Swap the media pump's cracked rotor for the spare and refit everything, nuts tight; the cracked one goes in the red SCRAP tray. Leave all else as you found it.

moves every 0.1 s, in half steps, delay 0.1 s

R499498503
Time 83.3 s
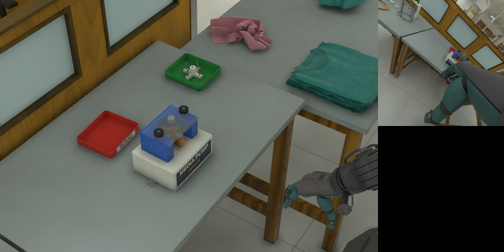C542 R563771475500600500418500557093t515490622i521603619m504605623r487605619l472601598e605730479

R499496503
R499486503e499488498
R499474503e499476498
R499462503e499464498
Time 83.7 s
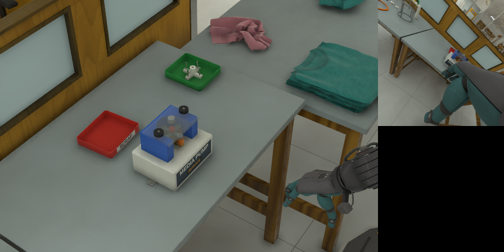C542 R563768475500600500418500557093t515490622i521603619m504605623r487605619l472601598e605728479

R499454503e499456498
R499452503e499454498
R500454504e499456498
R500458504e500460500
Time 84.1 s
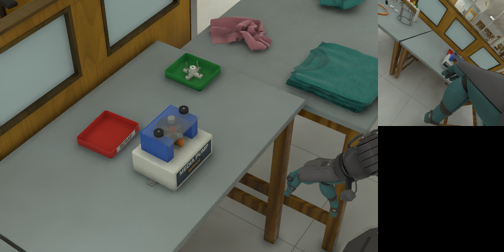C542 R563759475500600500418500557093t515490622i521603619m504605623r487605619l472601598e605719479

R499462503e499464498
R499468503e500468496
R499462503e499462498
R499458503e499458498
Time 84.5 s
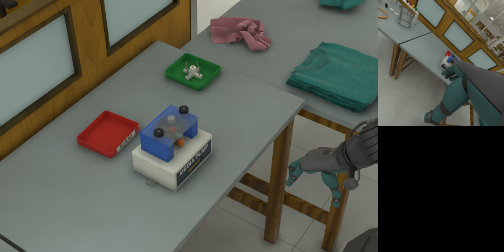C542 R563750475500600500418500557093t515490622i521603619m504605623r487605619l472601598e605711479

R499456503e499456498
R499454503e499456498
R499458503e499460498
R500464504e499466498
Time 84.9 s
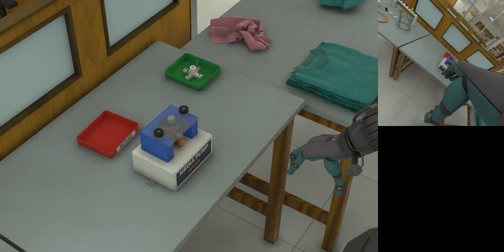C542 R563740475500600500418500557093t515490622i521603619m504605623r487605619l472601598e605701479

R500460504e501460497
R498458504e501458497
R499464503e499464498
R499476503e499476498
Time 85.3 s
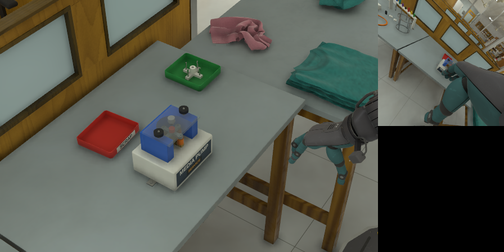C542 R563732475500600500418500557093t515490622i521603619m504605623r487605619l472601598e605692479

R499488503
hold
hold
hold
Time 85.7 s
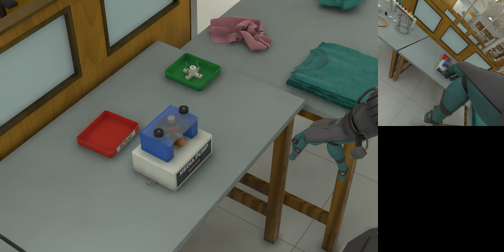C542 R563730475500600500418500557093t515490622i521603619m504605623r487605619l472601598e605689479

hold
B502504500
B507513500
B513525500
B519536500
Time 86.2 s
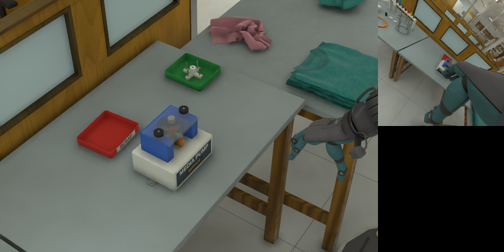C542 R561729474499600500418500557093t515490622i521603619m504605623r487605619l472601598e602689477

B524544500
B527550500
B528553500
B528553499
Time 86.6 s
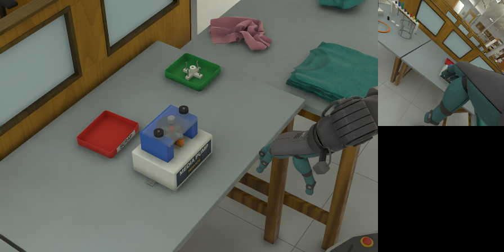C542 R541730464499600500418500557093t515490622i521603619m504605623r487605619l472601598e583689468

B527551499
B524545500
B520537500
B515527500
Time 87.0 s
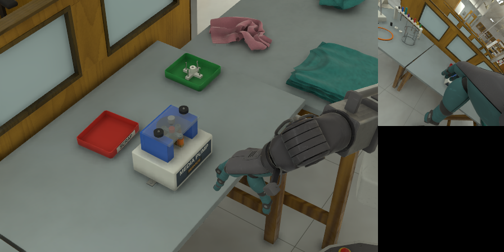C542 R519730452500600500418500557093t515490622i521603619m504605623r487605619l472601598e561689456

B509516500
hold
hold
hold
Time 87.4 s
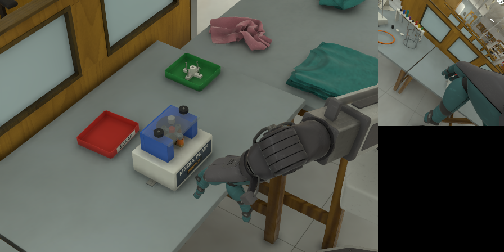C542 R511730448500600500418500557093t515490622i521603619m504605623r487605619l472601598e553689453

hold
hold
hold
hold
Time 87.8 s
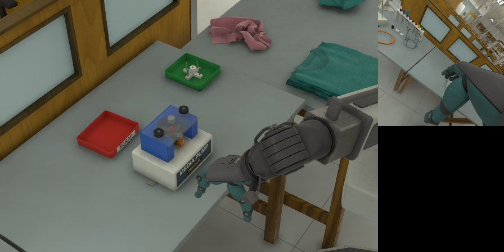C542 R511730448500600500418500557093t515490622i521603619m504605623r487605619l472601598e553689452

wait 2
Ri501500500m501500500r500487503l500496502
Ri502500500r500461499l501477507
Ri502500500m502500500r502436478l506450499
Rr503444462l509442479
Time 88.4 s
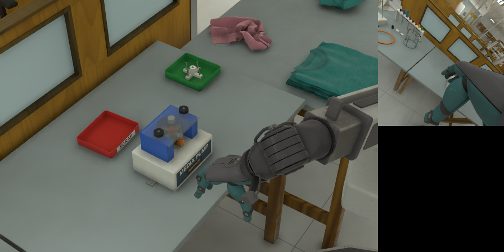C542 R511730448500600500418500557093t515490622i522603619m505605623r487590622l472595602e553689452

Rr503466461l508455468
Rl505479475
Rl502495489
Rr501499497l502498496
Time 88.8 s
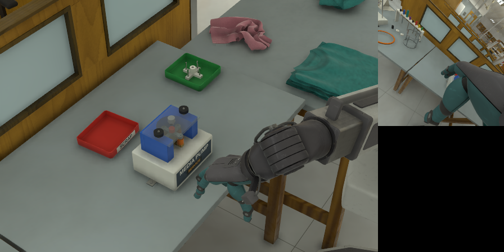C542 R511730448500600500418500557093t515490622i523603619m506605623r491532582l480534577e553689452

R498490504r500499498
R499480505t500501500i500499500m500499500l502499496
R496480514500504500500t500505500i500496501m500496500r500500499
R491484524500510500500t500508500i500493502m500492500
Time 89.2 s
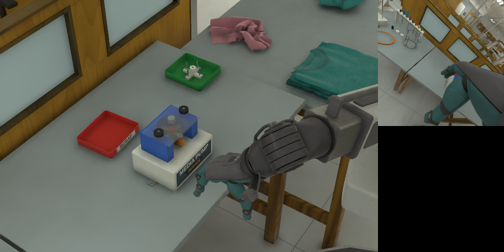C542 R511728448500600500418500557093t515490622i523603619m506605623r491531579l481532573e553687452

R487498540500516500500t500510500i500491503m500490500
R481514555500522500500t500511500i500492503m500489500
R473526573500530500500t500511500i500491502m500489500
R470532587500536500500t500511500i500492501m500489500
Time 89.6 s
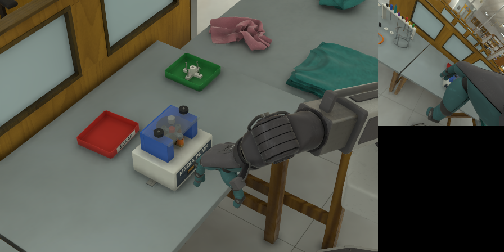C542 R508728456499600500425500566078t515501622i523594622m506594623r492531578l482532571e549687457

R467534598500538500500t500509500i500490501m500489500
R466536604500540500500t500507500i500490500m500489500
R464538605502542499500t500505500i500489500m500490500
R464540605502544499500t500505500i500491500m500495500
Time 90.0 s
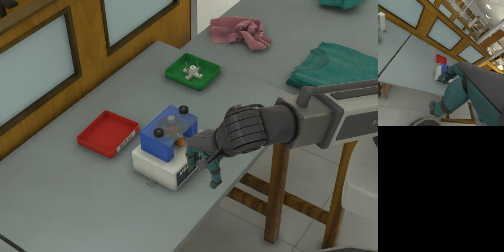C542 R501735477500600499447501585054t515513622i523582623m506580623r492531578l482532571e539693469

R463538603501544502500t500506500i500498500m500496500
R462538606501542502500t500506500i500498500
R464538605502542499500t500505498i500494499m500494498r500500498l501500499
R464540605502544499500t500496500i500498500m501500500r500500499l500501500
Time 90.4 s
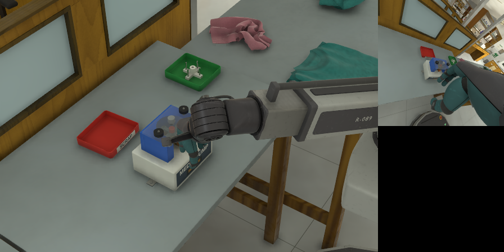C542 R493744499499600499478501598040t515519622i523575623m506574623r492531578l482532571e525700483

R461538604502542499500t500498500m500501500
R463538603500542500500t500501500i500501500m500501500
R464540605501542502500t501518496i499492499m500492498r500499498l501499498
R462538606503542501500t500502500i500501500m500501500r500500501l501500500
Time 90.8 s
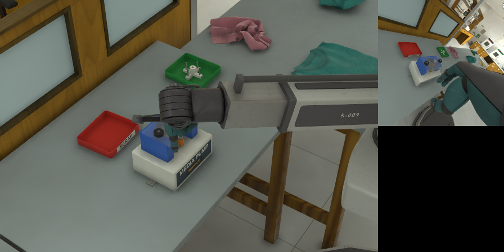C542 R485753522500600499511501599039t515519622i523573623m506573623r492532578l481533570e509707500

R463538603502542499500r500500501
R463540603500542500500t499493502
R465538602501542502500
R467536598500540500500
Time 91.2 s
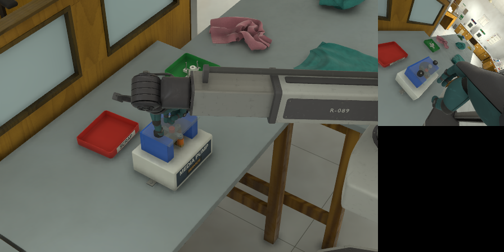C542 R476762545500600499542500591036t515522622i523573623m506573622r492531578l482532570e493715520

R471532584500534500500
R476530570502528499500
R484532549502520499500
R491536528501510502500
